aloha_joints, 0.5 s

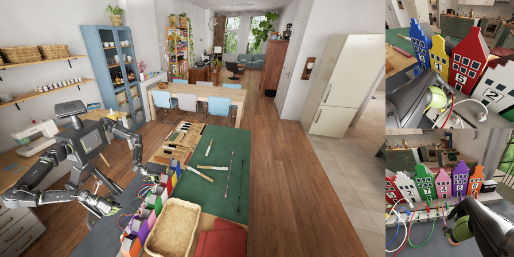R joints 80 73 -105 112 29 -30 115, 515 -284 115, 28 54 -79, 90 -44 1, 10, tips 15 29 124, 15 65 125, 6 44 74, -10 40 66, -21 39 60. L joints 69 5 -93 63 19 -66 142, 662 -25 70, 48 -42 -77, -65 -76 1, 0, tips 16 -41 124, 17 -51 125, 7 -45 63, -10 -42 56, -22 -41 51. Torso joints 437. Base. Camera 1183 -753 1077, -27 82 -51, 95 30 -2
[1.207, 0.080, -1.615, 1.097, 0.339, -1.151, 2.486, 0.00, 0.016, -0.041, 0.124, 0.017, -0.051, 0.125, 0.007, -0.045, 0.063, -0.010, -0.042, 0.056, -0.022, -0.041, 0.051, 1.389, 1.280, -1.826, 1.951, 0.502, -0.524, 2.006, 0.10, 0.015, 0.029, 0.124, 0.015, 0.065, 0.125, 0.006, 0.044, 0.074, -0.010, 0.040, 0.066, -0.021, 0.039, 0.060, 0.437, 0.000, 0.000, 0.000]

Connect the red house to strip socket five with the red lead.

[1.226, 0.079, -1.624, 1.100, 0.381, -1.160, 2.471, 0.00, 0.018, -0.061, 0.116, 0.021, -0.032, 0.116, 0.007, -0.045, 0.063, -0.011, -0.042, 0.057, -0.022, -0.041, 0.051, 1.390, 1.283, -1.825, 1.957, 0.501, -0.527, 2.007, 0.11, 0.014, 0.029, 0.124, 0.015, 0.064, 0.125, 0.006, 0.044, 0.073, -0.010, 0.040, 0.066, -0.021, 0.039, 0.060, 0.437, 0.000, 0.000, 0.000]
